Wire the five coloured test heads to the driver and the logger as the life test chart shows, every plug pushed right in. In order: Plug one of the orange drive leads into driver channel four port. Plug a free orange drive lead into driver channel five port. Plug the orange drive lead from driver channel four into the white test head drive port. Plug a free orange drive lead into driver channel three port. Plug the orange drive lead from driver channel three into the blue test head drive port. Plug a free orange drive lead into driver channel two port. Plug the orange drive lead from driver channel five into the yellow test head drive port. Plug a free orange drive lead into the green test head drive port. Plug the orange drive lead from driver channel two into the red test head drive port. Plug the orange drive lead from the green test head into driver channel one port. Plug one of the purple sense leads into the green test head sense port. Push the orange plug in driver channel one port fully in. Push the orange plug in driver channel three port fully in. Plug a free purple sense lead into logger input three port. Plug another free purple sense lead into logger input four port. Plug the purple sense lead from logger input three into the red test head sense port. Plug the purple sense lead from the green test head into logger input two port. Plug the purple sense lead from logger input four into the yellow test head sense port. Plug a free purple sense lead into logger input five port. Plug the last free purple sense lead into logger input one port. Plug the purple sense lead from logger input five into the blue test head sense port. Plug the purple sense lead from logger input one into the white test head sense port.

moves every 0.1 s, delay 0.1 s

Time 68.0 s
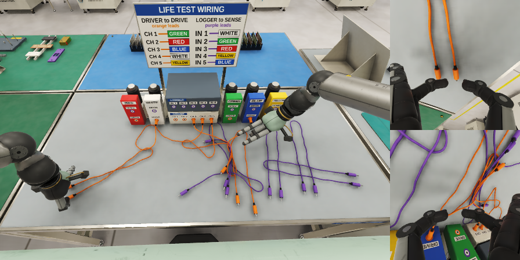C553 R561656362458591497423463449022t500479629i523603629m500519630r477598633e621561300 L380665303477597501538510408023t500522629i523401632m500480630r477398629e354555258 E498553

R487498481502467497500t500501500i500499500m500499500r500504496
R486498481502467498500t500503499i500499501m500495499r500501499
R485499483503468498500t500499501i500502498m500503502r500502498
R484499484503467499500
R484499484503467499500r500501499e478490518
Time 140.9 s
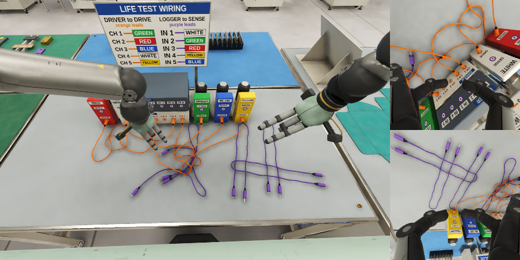C553 R572613340484597517406489469023t500479628i523602630m500520630r477603629e635540276 L446636361481587545434455560024t500522629i523400631m500480630r477397629e397538313 E498553

L499497499
hold
Li500497497
hold
R497500500t500498500m500501500 L498498498
R491503502 L495494495500499500500e499487497
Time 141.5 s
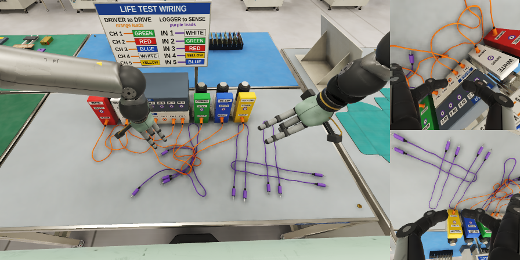C553 R572613340484597516406489469023t500479628i523602630m500520630r477603629e635540276 L446634361481587545434455560024t500522629i523400631m500480630r477397629e397537313 E498553

R483507505500500501500 L489490490499497499500e497481494
R472512509499501503500t500499501 L482487483498494497500e486485488
R462516512499502504500 L476487477497489495500e478491484
R454520515499502506500 L469489473495483493500e475486479
R450523517498503508500 L466491469494479491500e471486474
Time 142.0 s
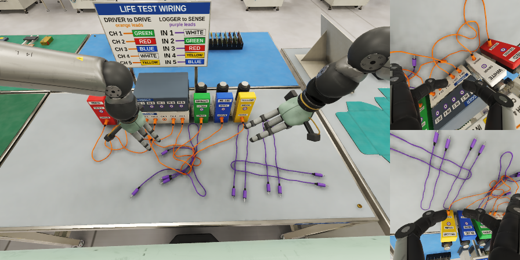C553 R560618344480597515406486470026t500477629i523602630m500521631r477603629e630540286 L439629354480589541427459554024t500522629i523400631m500480630r477397629e391530308 E498553

R449523518498503508500 L466493468494478490500e465496470
R448524519498503509500 L465495467495477489500e460504464
R448524518499503509500 L465497466496477488500
R449525518499503509500 L465499466497477488500
R451527517499503508500 L465500467498478489500
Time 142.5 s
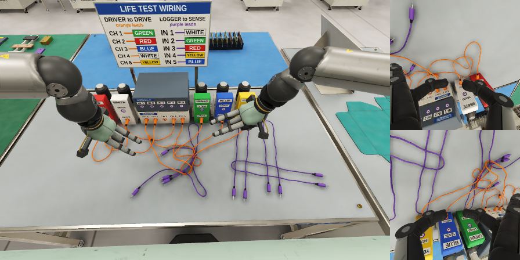C553 R532632354467594512407470476026t500477629i523602630m500521631r477603629e616545305 L421626337486596525404480521024t500522629i523400631m500480630r477397629e371529288 E498553

R455532518499502508500 L465501467499478489500
R460537520500502507500e467526523 L465502466500477489500
R469538526500502505500 L466504466501478489500
R481532538 L467507468502480490500
R492525545 L471510471502483492500
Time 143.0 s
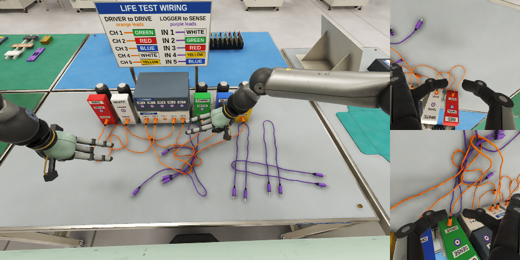C553 R509650366456589511411459481026t500477629i523602630m500521631r477603629e599558318 L402627319498598521402502479024t500522629i523400631m500480630r477397629e353544253 E498553

R498517541 L478513477501490496500e498523456
R501512531 L485514484500496499500e500508474
R501506520 L492512491500498500500e501501489
R501503510 L498508496e499499495
R501500504 L500502498
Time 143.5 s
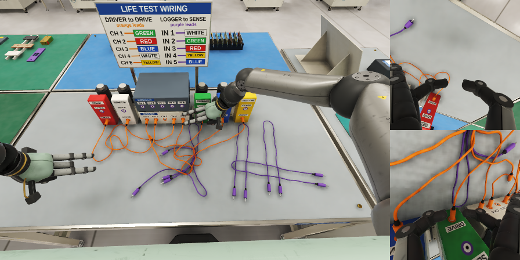C553 R506660385456589511411458481026t500477629i523602630m500521631r477603629e584564324 L391634308502597523408511462024t500522629i523400631m500480630r477397629e352556230 E498553

R501499500
hold
hold
hold
L501499500
R502499499 L502499500
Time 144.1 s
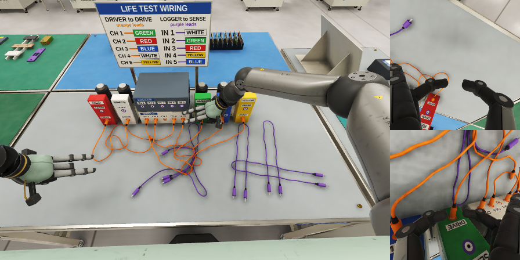C553 R506660386456589512411458481026t500477629i523602630m500521631r477603629e583564324 L390635308502597523408511462024t500522629i523400631m500480630r477397629e352556230 E498553

R503499499
L502499499
hold
hold
R499502502
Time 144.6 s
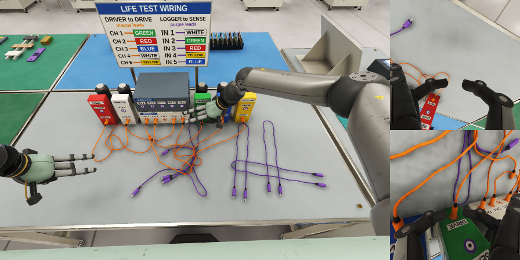C553 R507660386456589512411458481026t500477629i523602630m500521631r477603629e583564324 L391635308502597523408511462024t500522629i523400631m500480630r477397629e352556230 E498553

R497505504
R495510504500500501500
R494512503
R496510501
R498506500
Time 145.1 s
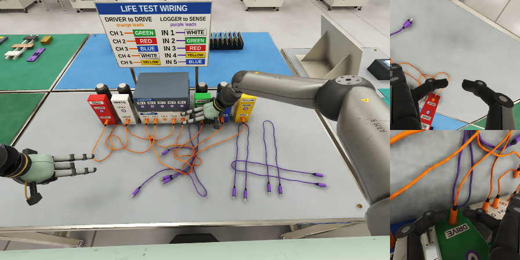C553 R504665388455588512412457481026t500477629i523602630m500521631r477603629e579567325 L391635308502597523408511462024t500522629i523400631m500480630r477397629e352556230 E498553

R499503499
R500502499
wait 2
Rt500502500m500498500
Rt500506500m500495500
hold
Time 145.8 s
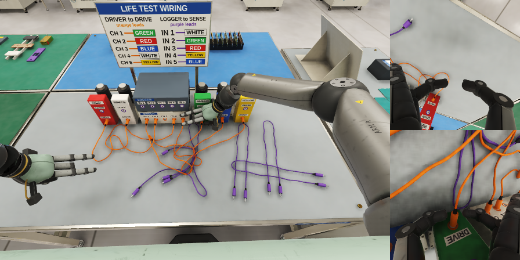C553 R503666388455588512411457481026t500477629i523602630m500520631r477603629e577569325 L391635308502597523408511462024t500522629i523400631m500480630r477397629e352556230 E498553

Rm500495500
Rt500503500m500495500
Rt500503500m500495500
Rt500503499m500495500
Rt500504499m500498500
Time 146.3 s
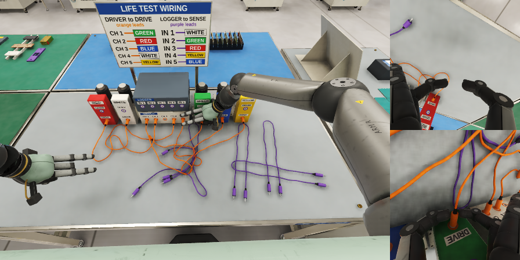C553 R503666388455588512411457481012t500483630i523602630m500513631r477603629e577569325 L391635308502597523408511462024t500522629i523400631m500480630r477397629e352556230 E498553

Rt500502498m500496497r500499501
Rt500508495i500498502m500486491r500495504
Rt500513491i500495505m500478484r500494505
Rt500515490i500492507m500477483r500494505
Rt500515490i500493506m500477484r500494505
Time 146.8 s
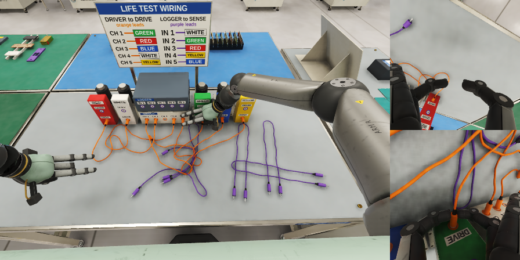C553 R503666388455588512411457481007t500485628i523599633m500510629r477598633e577569325 L391635308502597523408511462024t500522629i523400631m500480630r477397629e352556230 E498553

R501497499t500515491i500494505m500477485r500494505
R502495499i500494504r500493505
Rr500493504
hold
Ri500495503r500494504
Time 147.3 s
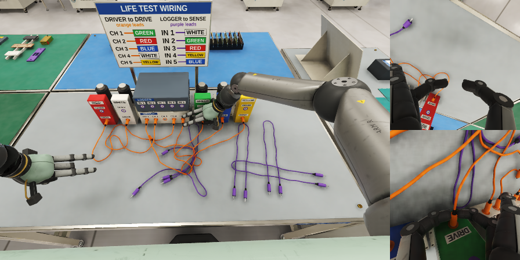C553 R504666388455588512411457482006t500486628i523590639m500509630r477588640e577568325 L391635308502597523408511462024t500522629i523400631m500480630r477397629e352556230 E498553

Ri500494503r500493504
hold
R501497499i500496502r500497501
Ri500495502r500498501
R501497501i500495502m500477483r500497501
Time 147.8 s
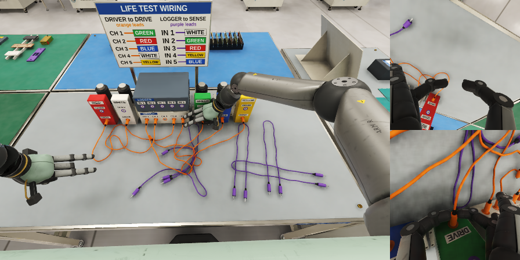C553 R504666388455588512412457481006t500485628i523583643m500509630r477581644e578568325 L391635308502597523408511462024t500522629i523400631m500480630r477397629e352556230 E498553

R501497502
R501497504
R501497505
R501498506 L501499500
R501498508
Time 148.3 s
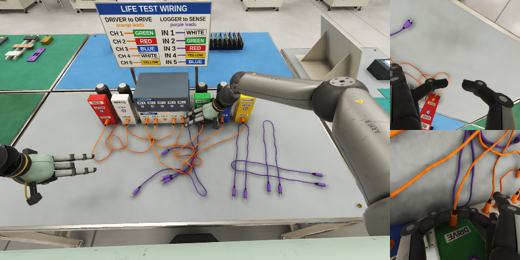C553 R504666389455589511412457482006t500486628i523579644m500509630r477578645e576568325 L391635309502597523408511462024t500522629i523400631m500480630r477397629e352556231 E498553

R501497508
hold
R501497508
R501497507
R502496504
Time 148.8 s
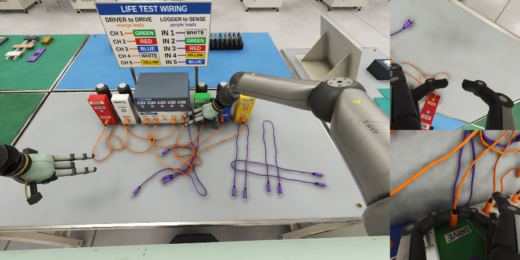C553 R503666390455588512411457482006t500486628i523579644m500510630r477578645e576569326 L391635309502597523408511462024t500522629i523400631m500480630r477397629e352556231 E498553

R502496502
R502496499
R501496498
R501496498
hold
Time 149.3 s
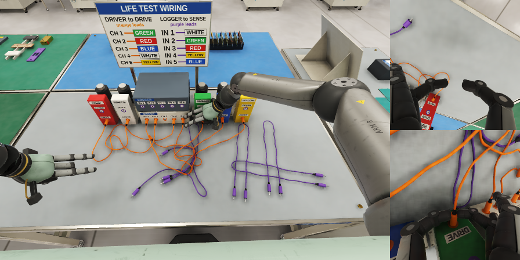C553 R504666388455588512411457482006t500485628i523579644m500509630r477578645e577569324 L391635308502597523408511462024t500522629i523400631m500480630r477397629e352556230 E498553

R501497498
hold
Rt500512493m500482488
Rt500504498m500493497
Rt500499500m500499500
Rm500500499
Rt500500499m500500499
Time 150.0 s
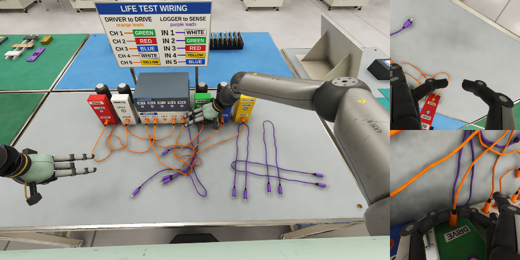C553 R504665389455588512412457481009t500483630i523579644m500510631r477578645e578568325 L391635308502597523408511462024t500522629i523400631m500480630r477397629e352556230 E498553

Rt500500499m500501499
Rt500498499m500503499
Rt500494499i500508496m500508499r500508496
Rt500493499i500513493m500509500r500514492
Rt500496500i500514492m500506501r500514492
Rt500500501i500513491r500513491
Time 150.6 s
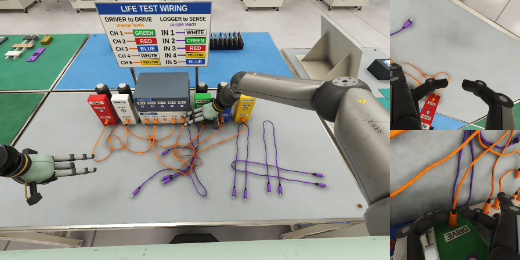C553 R504665388455588512412457481023t500477628i523588640m500518630r477587640e578568325 L391635308502597523408511462024t500522629i523400631m500480630r477397629e352556230 E498553

Rt500502500i500511492r500511492
R502498498t500502500i500509493r500509493
R503494494
R505489489r500503497
R506483478i500502499e522487495
